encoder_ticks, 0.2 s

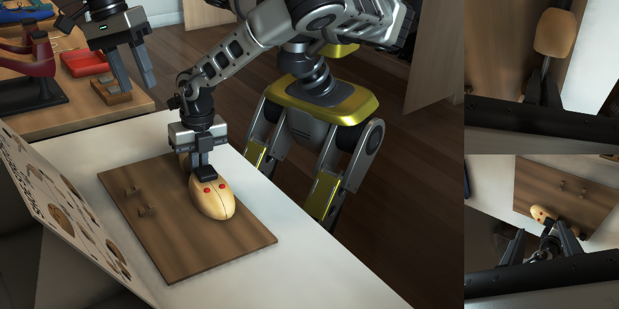R joints 118 14 -107 66 -45 81 37, 502 -4 1035, -7 34 -94, 17 -92 -35, 50. L joints 114 4 -132 103 110 -47 148, 378 11 789, 1 -1 -100, -91 41 -1, 7. Torso joints 323. Base. Camera 1029 693 1418, -63 -57 -53, -67 74 0
3386,2210,832,2797,1531,2968,2470,50,3346,2091,544,3223,3298,1511,3736,7,323,0,0,2048

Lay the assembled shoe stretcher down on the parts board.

3386,2210,832,2797,1531,2968,2470,50,3343,2090,541,3223,3294,1515,3739,0,323,0,0,2048
